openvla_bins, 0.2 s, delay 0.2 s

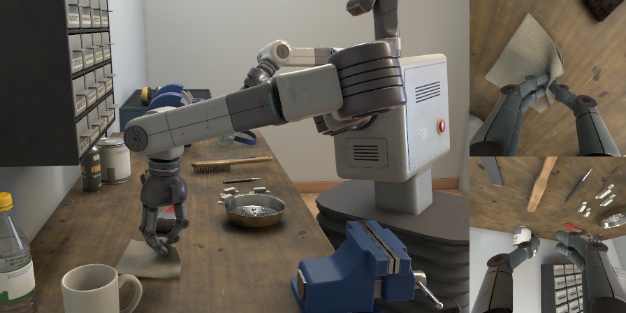R 12 -148 1459, -54 80 -25, 64 21 -74, 24, tips 0 -21 145, 12 20 147, -12 20 147. L -138 174 924, -3 97 26, 81 -13 58, 0, tips 0 9 147, 12 -8 148, -12 -8 148. Camera 453, 1 -96 -27

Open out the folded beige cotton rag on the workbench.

128 128 128 128 128 128 49 128 128 128 128 128 128 128 128 128 128 129 129 128 128 128 14 128 144 132 128 112 131 128 113 131
